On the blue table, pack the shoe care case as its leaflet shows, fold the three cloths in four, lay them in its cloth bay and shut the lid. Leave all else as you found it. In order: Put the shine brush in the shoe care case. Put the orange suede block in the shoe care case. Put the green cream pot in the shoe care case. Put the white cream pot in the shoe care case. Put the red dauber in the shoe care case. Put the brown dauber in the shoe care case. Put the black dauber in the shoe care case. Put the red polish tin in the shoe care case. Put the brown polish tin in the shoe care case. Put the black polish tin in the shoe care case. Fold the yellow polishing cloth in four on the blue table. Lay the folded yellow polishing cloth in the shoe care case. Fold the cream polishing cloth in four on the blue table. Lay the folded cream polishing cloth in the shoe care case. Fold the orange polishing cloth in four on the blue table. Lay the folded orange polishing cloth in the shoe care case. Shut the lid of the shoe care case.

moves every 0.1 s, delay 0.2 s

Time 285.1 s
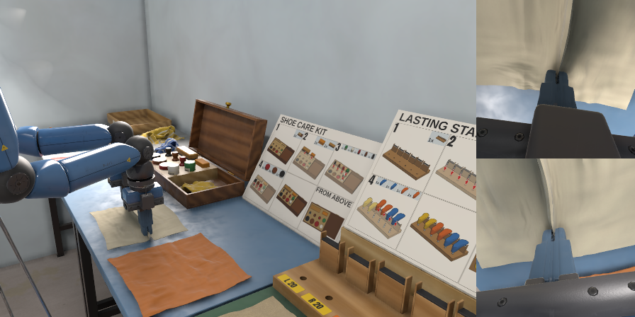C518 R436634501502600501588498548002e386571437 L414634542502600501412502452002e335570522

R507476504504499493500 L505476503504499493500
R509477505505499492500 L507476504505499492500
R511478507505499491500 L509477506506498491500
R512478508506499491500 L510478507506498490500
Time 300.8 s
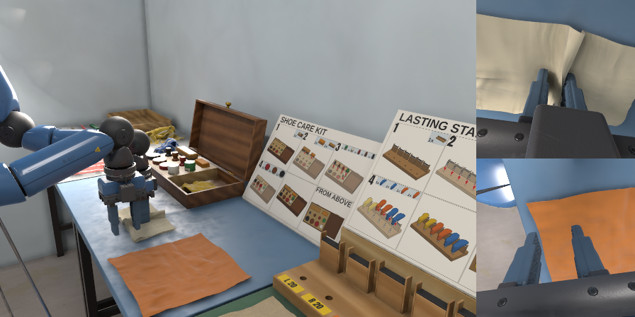C518 R432616468500600500584500554039e370571420 L429636522501600500553500415020e349567519

L498503500500500501495
hold
L499504500500500500495
hold
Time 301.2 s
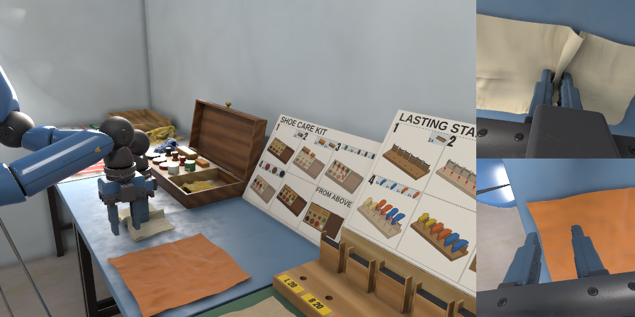C518 R432616468500600500584500554039e370571420 L429636522500600500553500415013e349567519

hold
hold
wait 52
L498500500
L498495500
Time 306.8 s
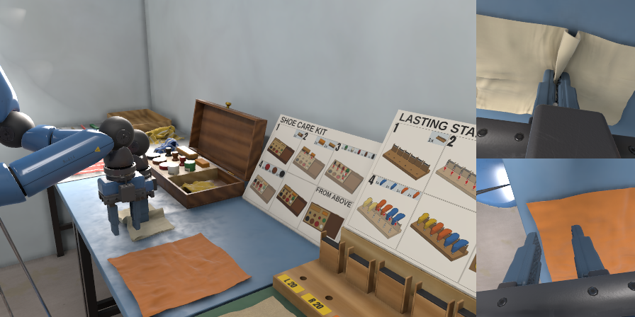C518 R432616468500600500584500554039e370571420 L429636522501600500553500415007e349567519

L500488500500500501495
L500484500
L500483500
L500482500
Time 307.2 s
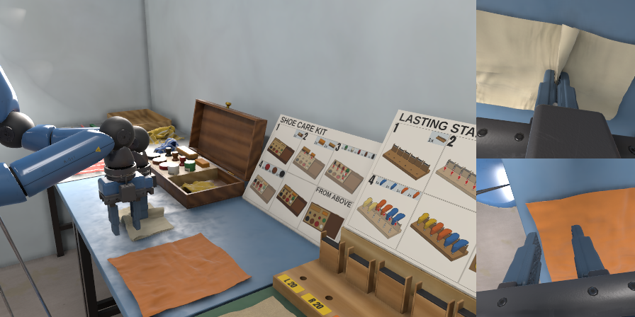C518 R432616468500600500584500554039e370571420 L428633522500600500553500416005e349567519

L500482500499499500500
L500483500
L500483500500501501500
L500482500500502500500
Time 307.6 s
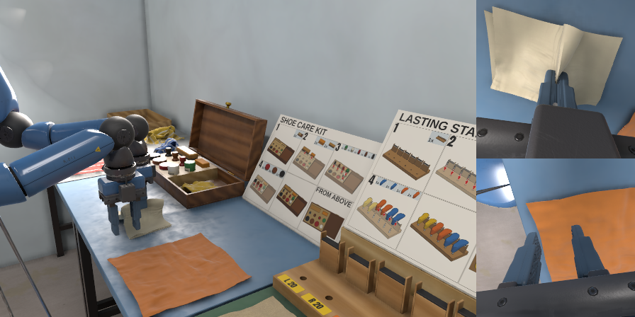C518 R432616468500600500584500554039e370571420 L428625522500600500554500416003e348567519

L500482501500503500500
L500483501500503500500
L501483501500503500500
L502483502500503500500
